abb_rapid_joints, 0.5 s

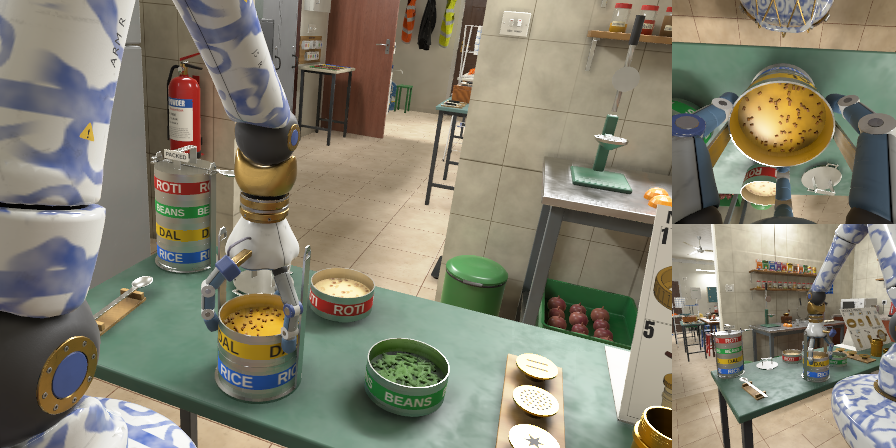R joints -4 15 -3 127 1 38 -64, 411 12 89, 0 0 -100, 43 90 0, 105, tips 0 -64 147, 51 29 147, -51 28 147. Torso joints 496. Base. Camera -127 -288 474, 87 33 -37, 39 -92 9
MoveAbsJ [-4.3,15.0,-2.7,126.9,1.4,37.9,-63.8], vmax, fine, tool0;
g_MoveTo 104.7;
Set_thumb [0.0,-63.5,147.2];
Set_index [51.4,28.7,147.0];
Set_middle [-51.4,28.1,146.6];
Set_torso [496.4];
Set_base [0.0,0.0,0.0];

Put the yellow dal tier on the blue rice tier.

MoveAbsJ [-4.2,15.0,-2.7,127.1,1.5,37.6,-63.9], vmax, fine, tool0;
g_MoveTo 124.7;
Set_thumb [0.0,-72.7,147.2];
Set_index [61.3,34.9,147.2];
Set_middle [-62.4,35.3,146.8];
Set_base [-0.1,0.0,0.0];
